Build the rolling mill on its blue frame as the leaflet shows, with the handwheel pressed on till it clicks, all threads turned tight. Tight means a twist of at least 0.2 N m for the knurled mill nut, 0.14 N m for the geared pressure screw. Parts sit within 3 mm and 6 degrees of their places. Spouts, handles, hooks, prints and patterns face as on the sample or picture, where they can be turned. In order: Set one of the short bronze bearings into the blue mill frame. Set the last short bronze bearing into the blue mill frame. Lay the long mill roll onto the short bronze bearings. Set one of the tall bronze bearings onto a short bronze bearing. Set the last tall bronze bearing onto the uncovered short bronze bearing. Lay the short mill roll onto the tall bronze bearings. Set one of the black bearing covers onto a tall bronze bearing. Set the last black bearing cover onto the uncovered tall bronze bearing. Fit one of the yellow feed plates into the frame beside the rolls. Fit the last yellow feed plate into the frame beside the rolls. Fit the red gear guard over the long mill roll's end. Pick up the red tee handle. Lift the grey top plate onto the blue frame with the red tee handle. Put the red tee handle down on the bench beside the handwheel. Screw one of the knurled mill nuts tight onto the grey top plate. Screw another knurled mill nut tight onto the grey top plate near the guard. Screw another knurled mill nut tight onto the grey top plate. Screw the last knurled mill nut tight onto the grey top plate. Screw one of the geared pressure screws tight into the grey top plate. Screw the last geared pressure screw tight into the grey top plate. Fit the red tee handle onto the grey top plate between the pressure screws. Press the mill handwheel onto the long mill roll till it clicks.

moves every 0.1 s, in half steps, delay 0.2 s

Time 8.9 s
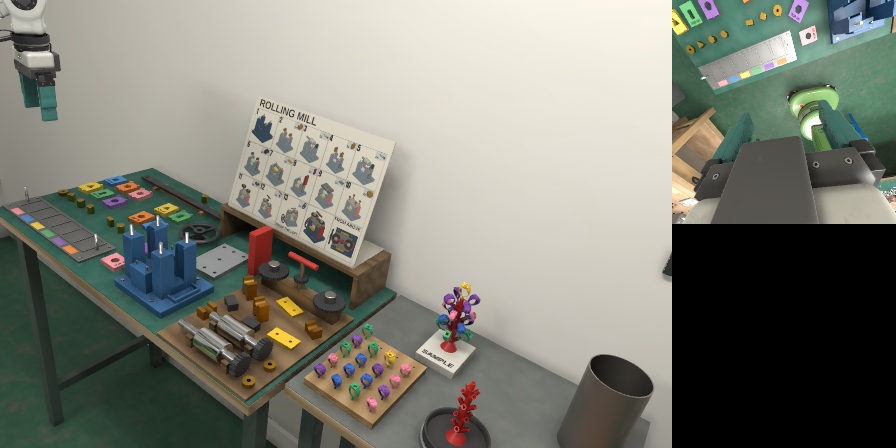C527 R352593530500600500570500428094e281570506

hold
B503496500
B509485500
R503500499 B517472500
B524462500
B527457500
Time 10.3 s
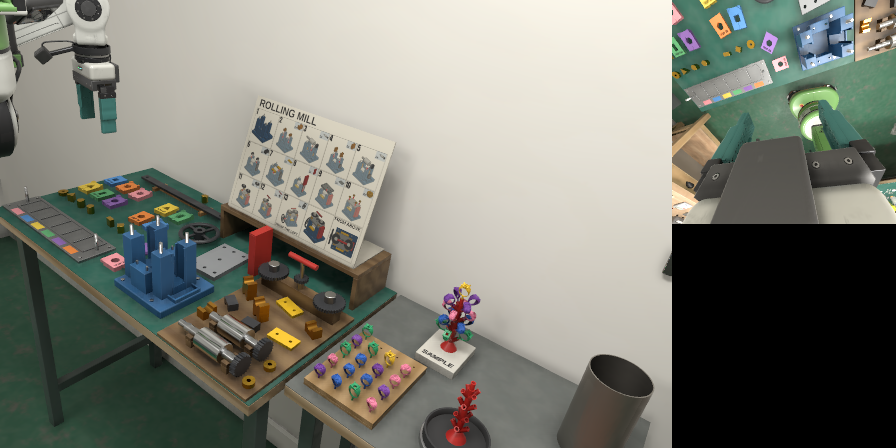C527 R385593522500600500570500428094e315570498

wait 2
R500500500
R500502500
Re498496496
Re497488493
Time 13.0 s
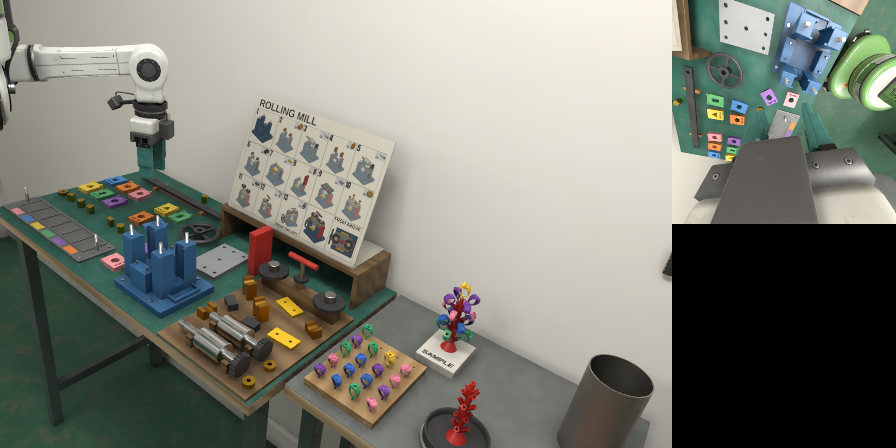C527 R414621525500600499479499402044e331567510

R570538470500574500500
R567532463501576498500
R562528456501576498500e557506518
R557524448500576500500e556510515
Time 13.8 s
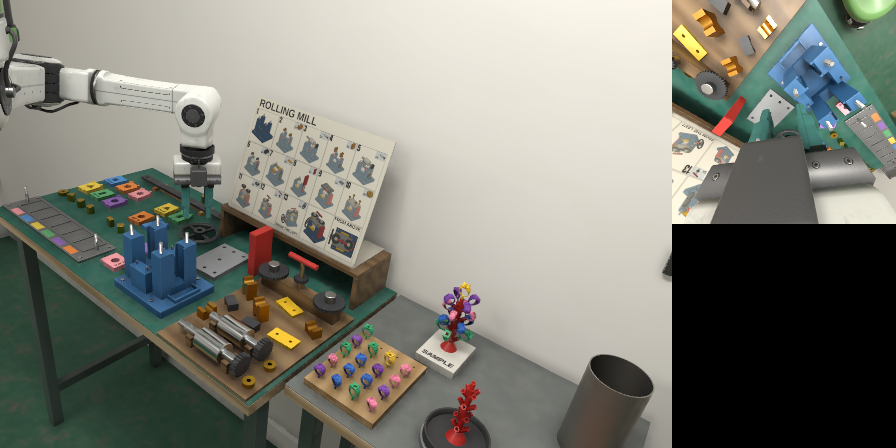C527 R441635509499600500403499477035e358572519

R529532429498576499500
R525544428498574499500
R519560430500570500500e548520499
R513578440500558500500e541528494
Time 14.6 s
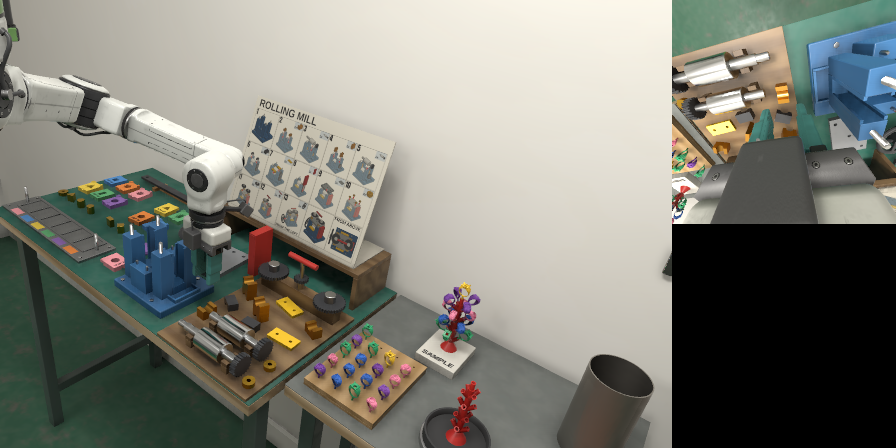C527 R451660482499600500426500567035e379583518

R500508500
hold
hold
hold
hold
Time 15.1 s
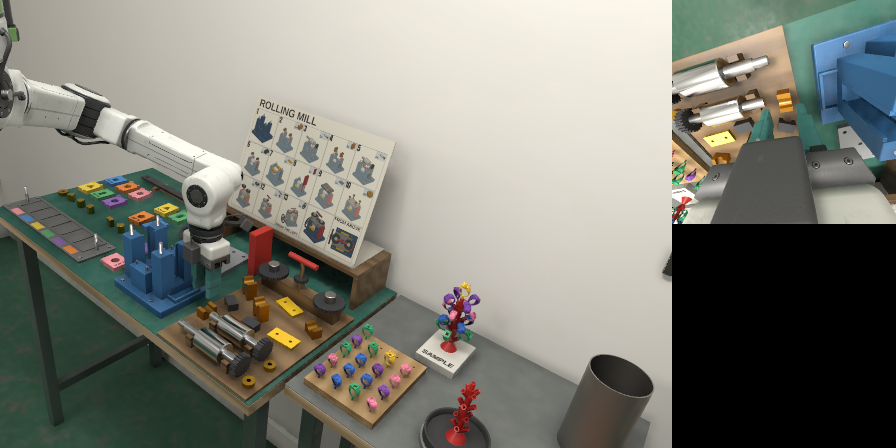C527 R451664482500600500426500567035e379585518

R500514500
R499532502501498498500
R499542502
R499544502
R501540498
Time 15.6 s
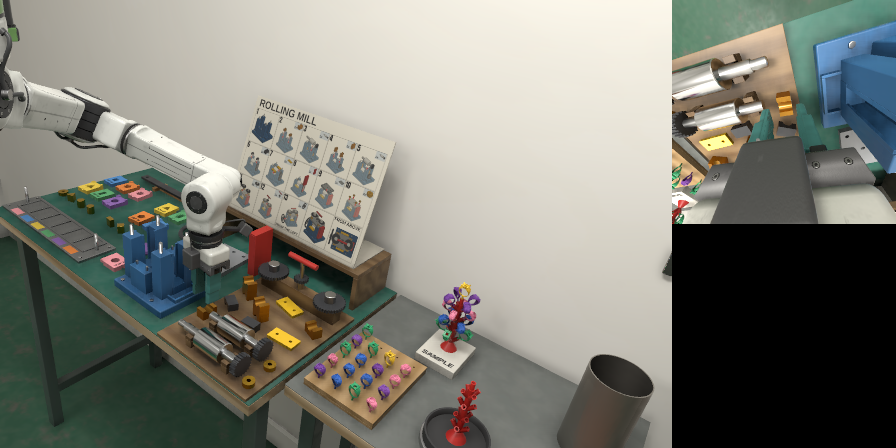C527 R451670483500600500425500566035e378589516

R500532500
R500518500
hold
hold
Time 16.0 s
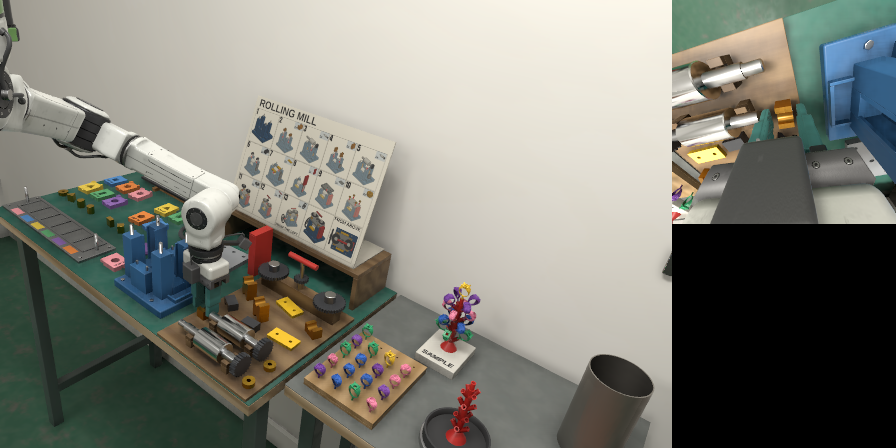C527 R451677483500600500425500566035e379592515

R498498499500500500465
hold
R500500500
hold
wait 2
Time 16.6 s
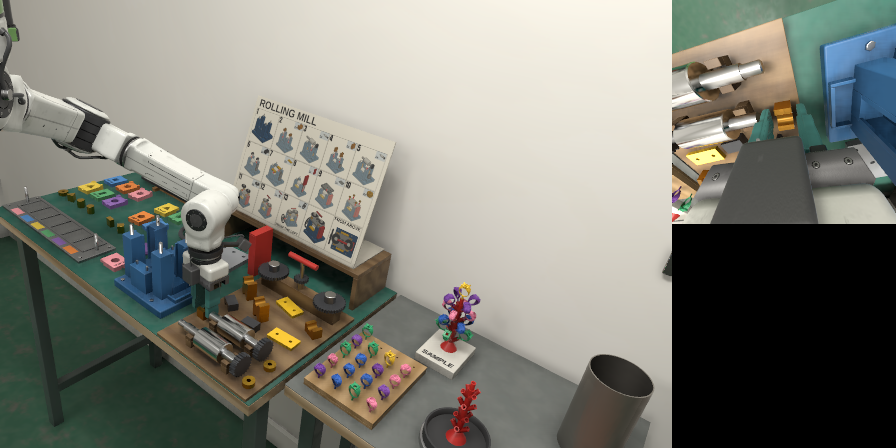C527 R451677483500600500425500566034e379592515

hold
hold
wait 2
R500478500
R497452501
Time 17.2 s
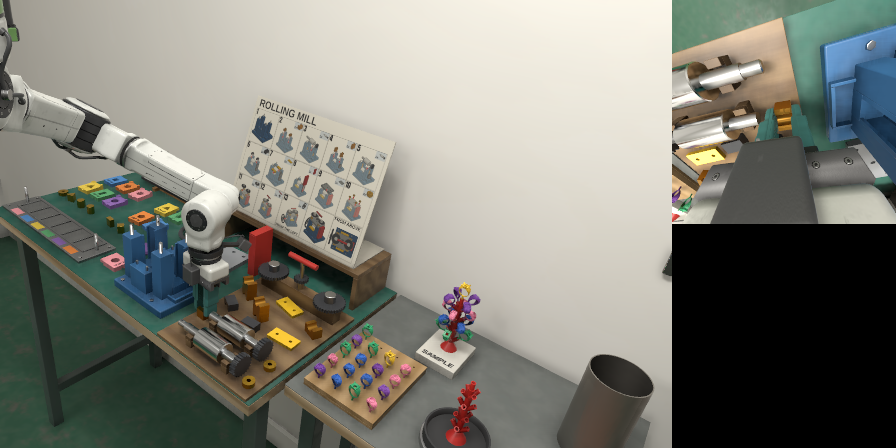C527 R451677482500600500425500566022e379592515

R491426506500498500500
R483410513500496500500
R470406522500494500500
R459408529
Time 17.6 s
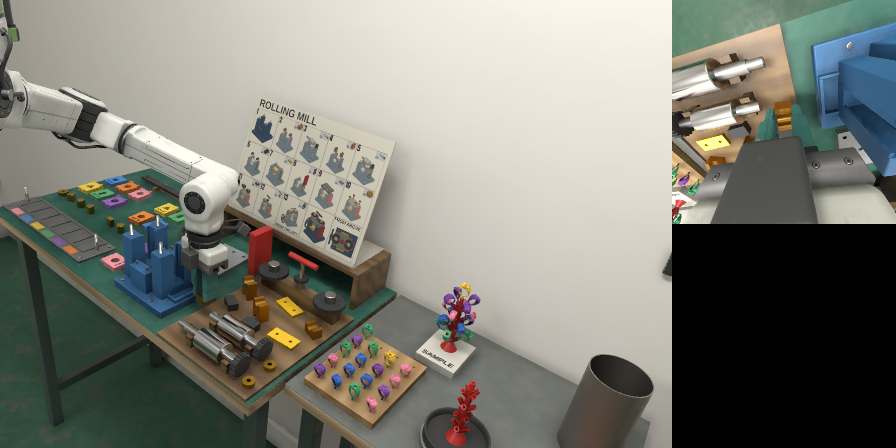C527 R449666483501600500425500566022e377588517

R452414536499496502500
R447420541499496502500
R443430545500496500500
R443442545500496500500
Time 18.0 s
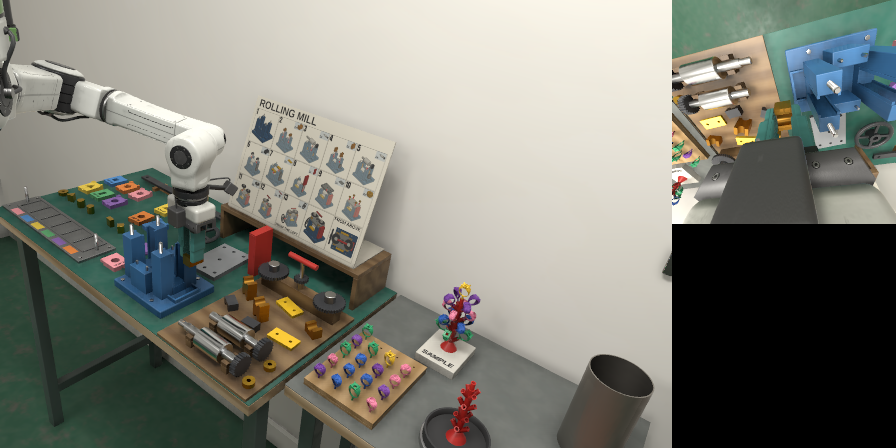C527 R441646490500600500422500563022e366575520

R457472532e444486487
R474502519502498501500e467508489
R488510509
hold
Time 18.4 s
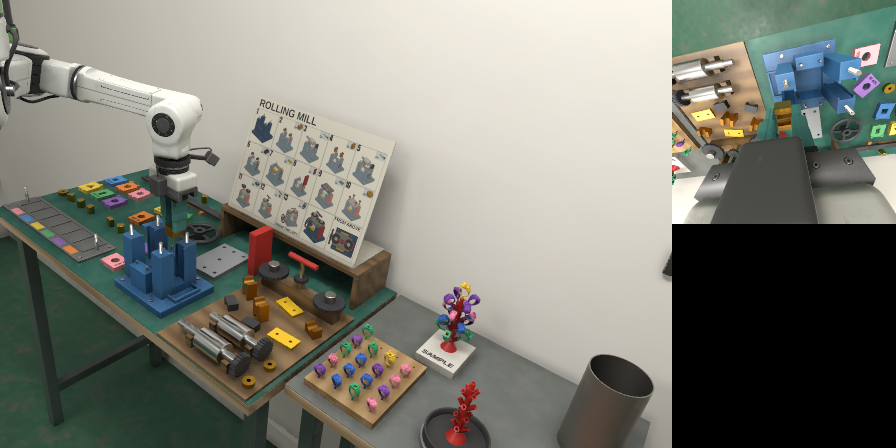C527 R430637498501600500421501561022e351568518

hold
R500500500
hold
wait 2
R500516500
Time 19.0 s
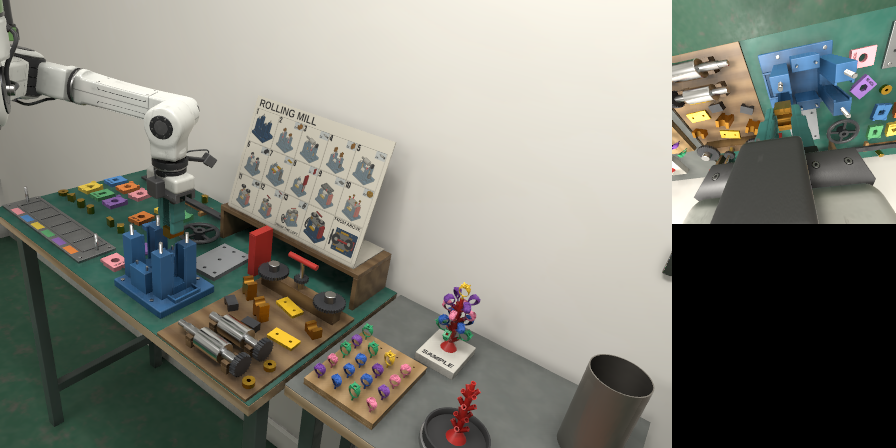C527 R429638499500600501421500561022e349569517

R500532500
R500536500498500499500
R501532498
R500524500500500500500
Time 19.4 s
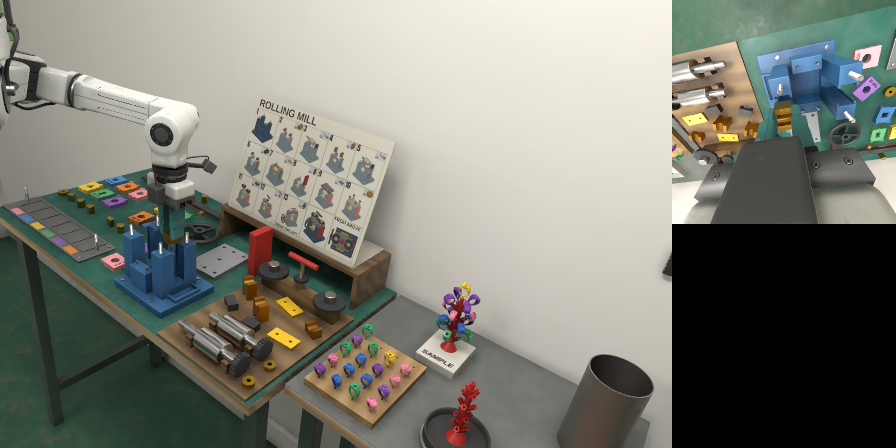C527 R429644499500600500421500561022e349572517

R500516500
R500508500
hold
hold
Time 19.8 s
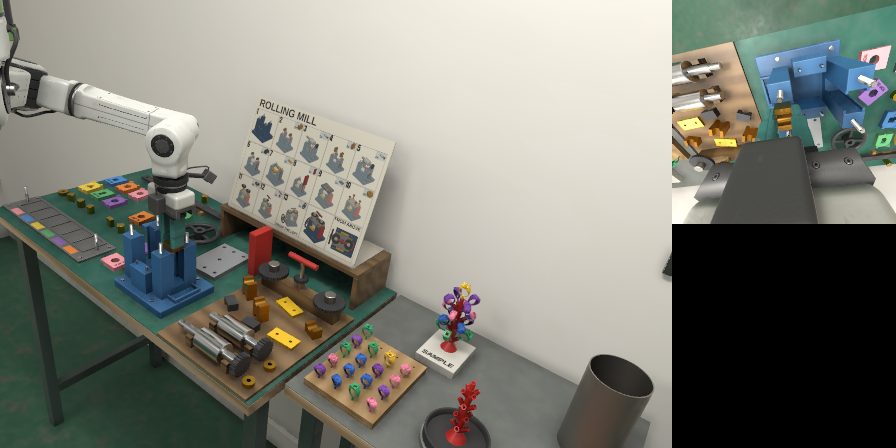C527 R429648499500600500421500561022e349574516

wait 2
R500506500
R498512499
R496508502
R491502506
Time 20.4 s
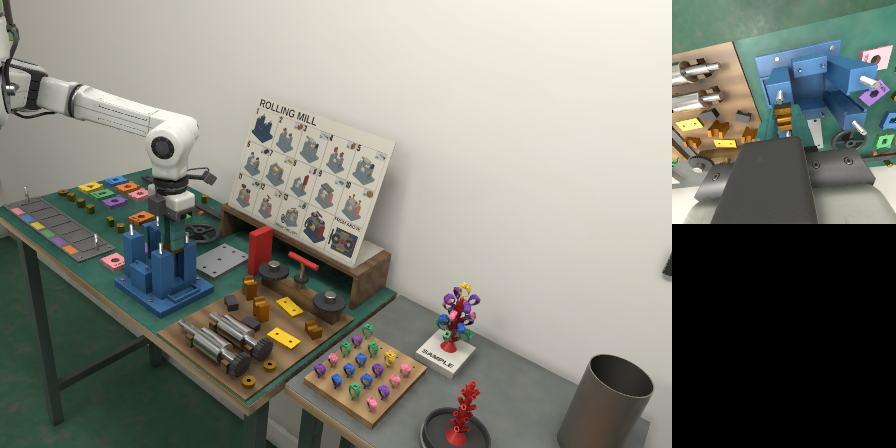C527 R429649499500600500421500561022e350575516

R489500507500494500500
R489500507501488503510
R487500506502482504504
R485500505502480504508
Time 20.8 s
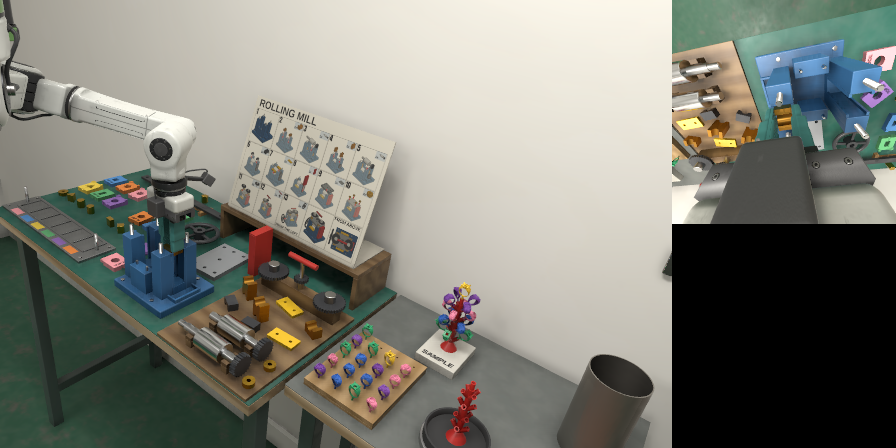C527 R429650499502600499420502560022e348576515

R485500505501478505500
R482500506501476505511
R487502506502478504500
R488500504502480504503
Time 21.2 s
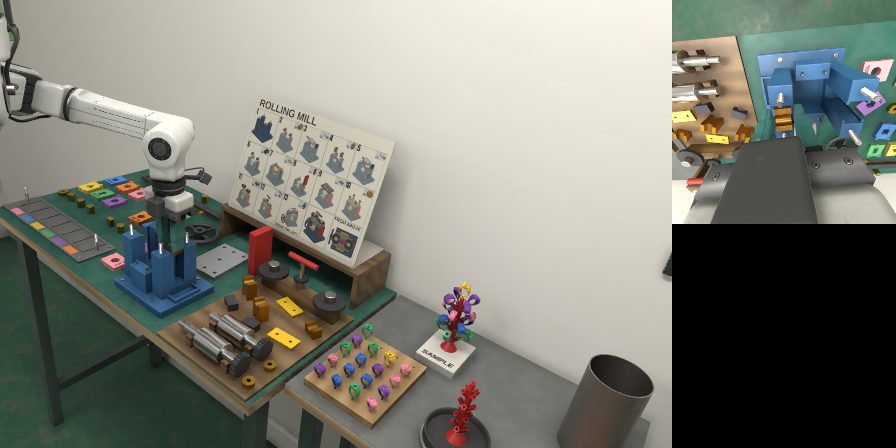C527 R428650499502600499413502549036e347577515

R488500504502480504500
R489500503501482503503
R488500504501482503500
R489500503502484504500
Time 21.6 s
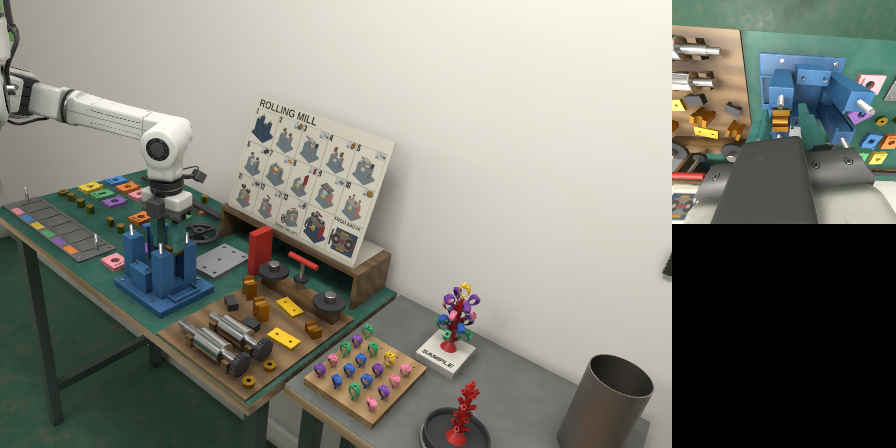C527 R427650499502600499407502538044e345579514

R490500505502488504500
R490502505
hold
R490502505501498505503
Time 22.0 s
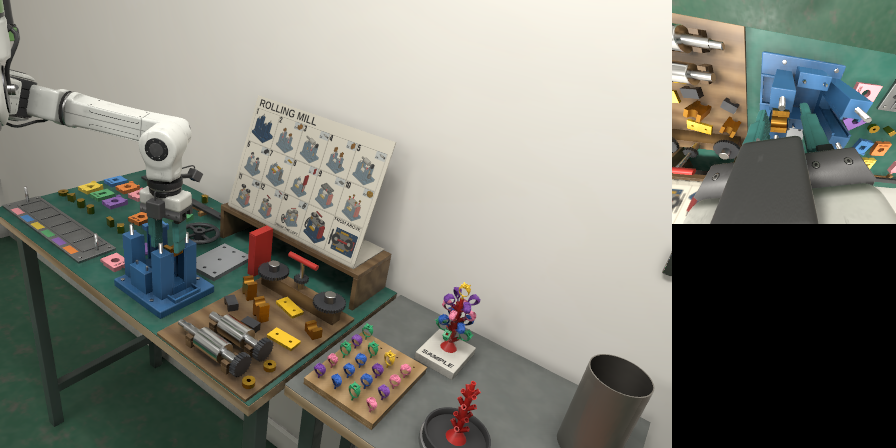C527 R427650499502600499405502531045e345579513

hold
hold
hold
hold
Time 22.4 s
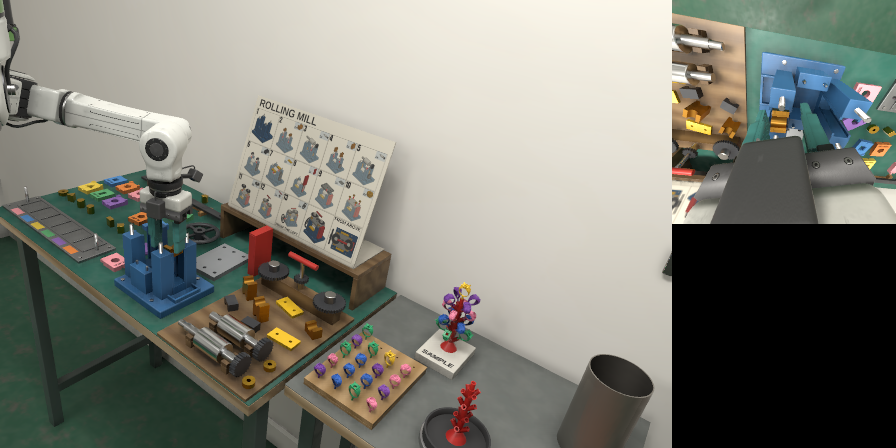C527 R426650499501600499405502531049e345579513

hold
R491506506506498509500
R490512505512498514500
R487520506513498517500
R486524508512498519506
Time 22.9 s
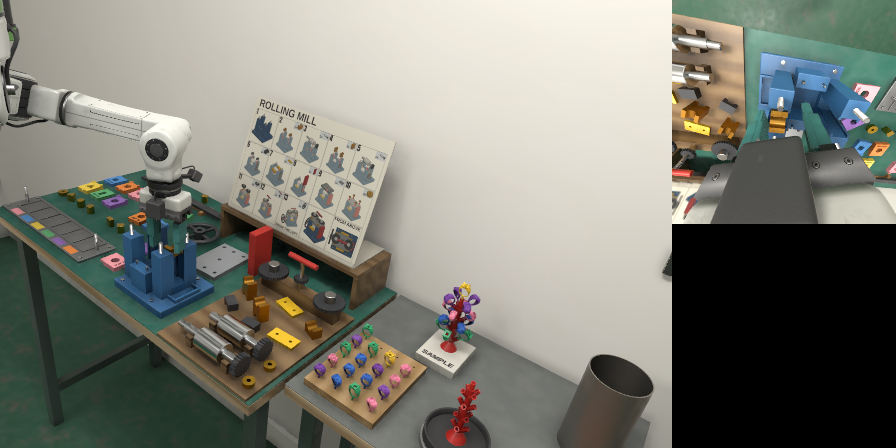C527 R427650499500600500405500531049e346579514

R485528510511496516500
R485530510511496513509
R484532511
R485534510505496508508
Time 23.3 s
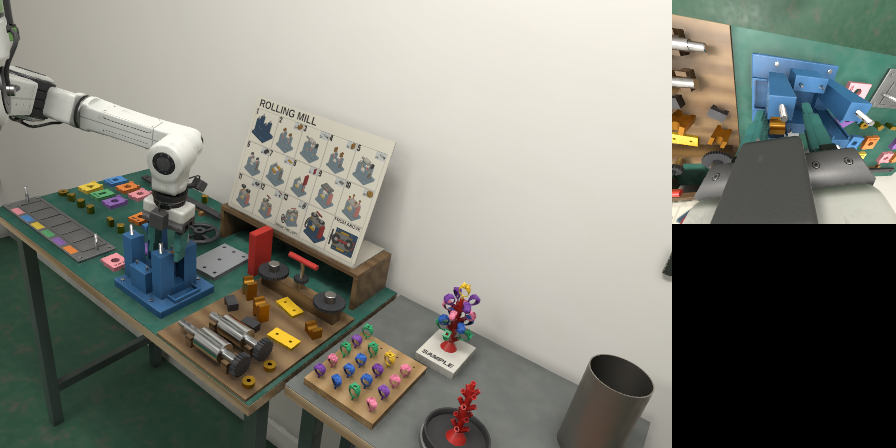C527 R426655499490599508406488531050e354580516

R485532510505496508500
R486530508507498511504
R486520508515498521500
R491508504523498528505
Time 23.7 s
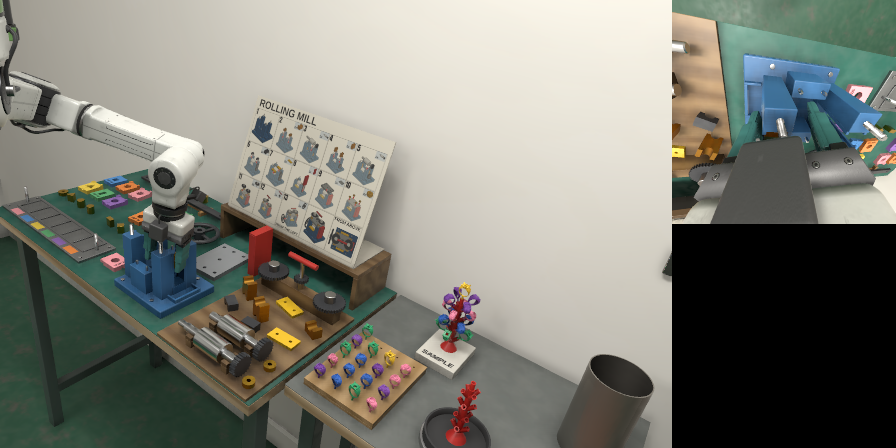C527 R425661500488599510406485530064e355582516

R491504504525498532500
R495504501524498531504
R496504500515498521500
R500502496
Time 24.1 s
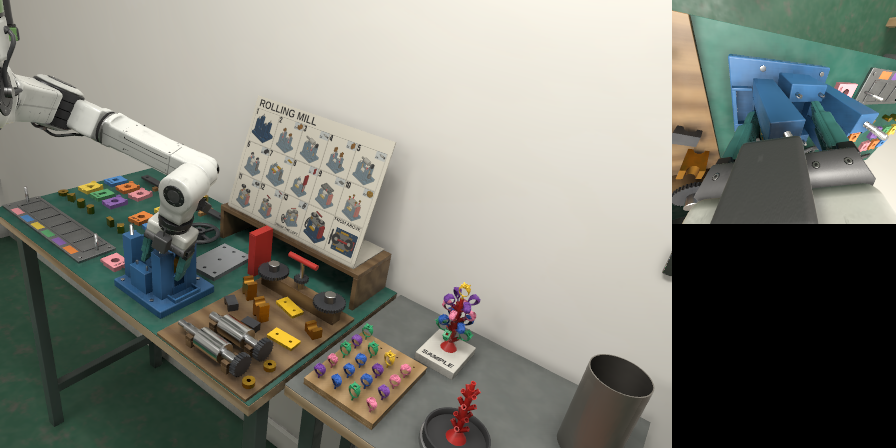C527 R423664500472593523410466527075e368583518

R500500496
R502498497
R504498498
R504498498
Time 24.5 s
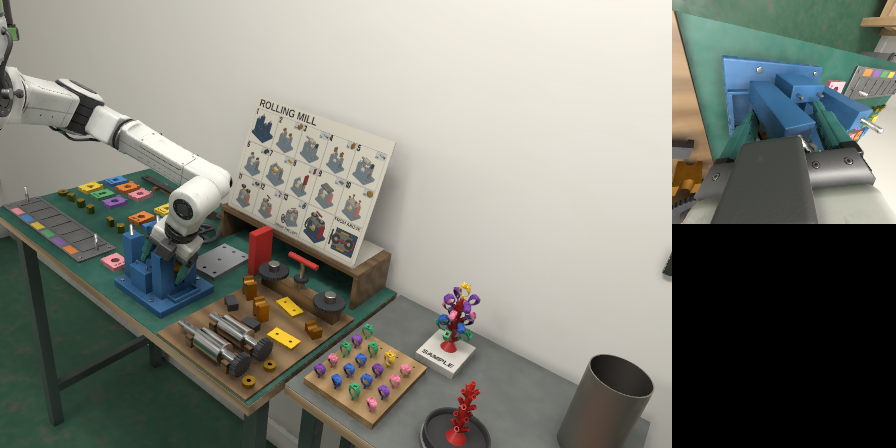C527 R423665500463589528413457523079e375584518

R501490498494500494500
R498480499488500486500
R497472501483500478500
R497466501479500473500
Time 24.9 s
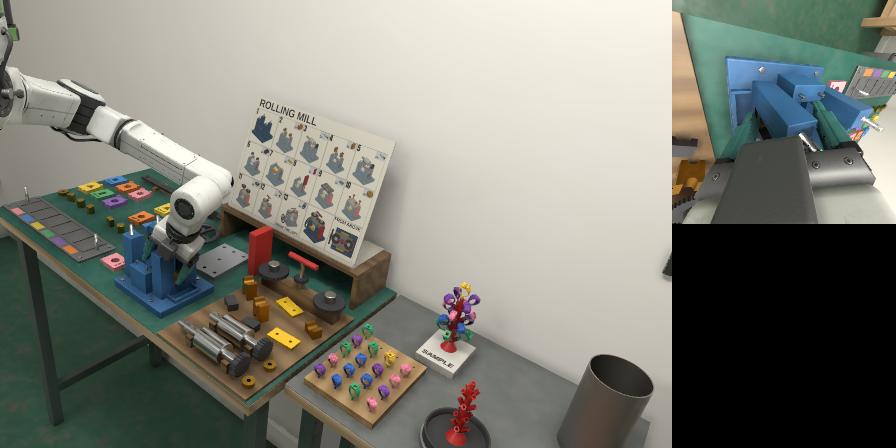C527 R424664499465590527412458524079e375584518

R499460502478500470500e411474493
R499456502478500470500
R498456499477500472500
R500452500479502473500
